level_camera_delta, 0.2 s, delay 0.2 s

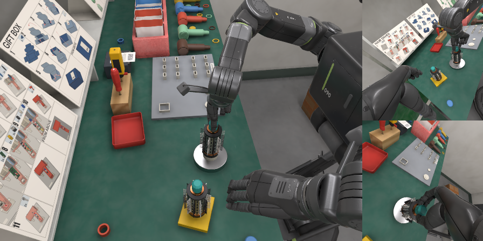R 77 653 577, -1 97 -22, 4 22 97, 22, tips 15 28 124, 24 64 125, 7 65 125, -10 43 55, -22 41 51. L 145 506 249, 8 98 16, 89 0 -45, 96, tips 15 12 123, 21 -106 124, 4 -106 125, -13 -107 122, -28 -104 102. Base. Camera 840, -3 74 67, 100 3 0

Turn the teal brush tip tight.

R499501500500616500485t502516496i498492498m500492497r500499500l501500500 L499500500 B500500500
